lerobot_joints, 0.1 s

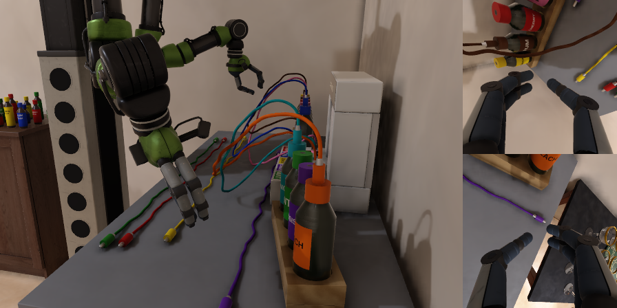R joints 60 4 95 16 -113 -2, 356 -569 147, 45 -23 -86, 40 -81 43, 23, tips 0 -20 146, 12 19 147, -12 19 146. L joints 27 -16 129 -4 -114 -8, 389 378 235, 57 26 -78, -75 -23 -62, 22, tips 0 20 146, 12 -19 146, -12 -19 146. Torso joints 764. Base. Camera 483 -1061 396, -13 95 -29, 99 13 0
{"right_j1.pos": 60.3, "right_j2.pos": 4.0, "right_j3.pos": 94.8, "right_j4.pos": 15.8, "right_j5.pos": -113.4, "right_j6.pos": -2.0, "right_grip.pos": 18, "right_thumb_x.pos": 0.0, "right_thumb_y.pos": -20.4, "right_thumb_z.pos": 145.7, "right_index_x.pos": 11.5, "right_index_y.pos": 19.0, "right_index_z.pos": 146.5, "right_middle_x.pos": -11.5, "right_middle_y.pos": 19.5, "right_middle_z.pos": 146.4, "left_j1.pos": 26.5, "left_j2.pos": -16.2, "left_j3.pos": 129.1, "left_j4.pos": -4.0, "left_j5.pos": -114.0, "left_j6.pos": -8.1, "left_grip.pos": 18, "left_thumb_x.pos": 0.0, "left_thumb_y.pos": 20.2, "left_thumb_z.pos": 145.6, "left_index_x.pos": 11.5, "left_index_y.pos": -18.6, "left_index_z.pos": 146.2, "left_middle_x.pos": -11.5, "left_middle_y.pos": -19.4, "left_middle_z.pos": 146.4, "t1.pos": 764.0, "forward.pos": 0.0, "left.pos": 0.0, "turn_left.pos": 0.0}

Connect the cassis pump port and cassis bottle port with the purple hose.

{"right_j1.pos": 58.3, "right_j2.pos": 7.2, "right_j3.pos": 88.8, "right_j4.pos": 9.9, "right_j5.pos": -112.6, "right_j6.pos": -8.3, "right_grip.pos": 18, "right_thumb_x.pos": 0.0, "right_thumb_y.pos": -21.1, "right_thumb_z.pos": 145.1, "right_index_x.pos": 11.5, "right_index_y.pos": 18.7, "right_index_z.pos": 146.6, "right_middle_x.pos": -11.5, "right_middle_y.pos": 19.3, "right_middle_z.pos": 146.3, "left_j1.pos": 31.8, "left_j2.pos": -9.8, "left_j3.pos": 116.7, "left_j4.pos": -11.6, "left_j5.pos": -113.7, "left_j6.pos": -21.5, "left_grip.pos": 18, "left_thumb_x.pos": 0.0, "left_thumb_y.pos": 20.6, "left_thumb_z.pos": 145.7, "left_index_x.pos": 11.5, "left_index_y.pos": -18.5, "left_index_z.pos": 146.2, "left_middle_x.pos": -11.5, "left_middle_y.pos": -19.6, "left_middle_z.pos": 146.1, "t1.pos": 764.0, "forward.pos": -0.1, "left.pos": 0.0, "turn_left.pos": 0.0}
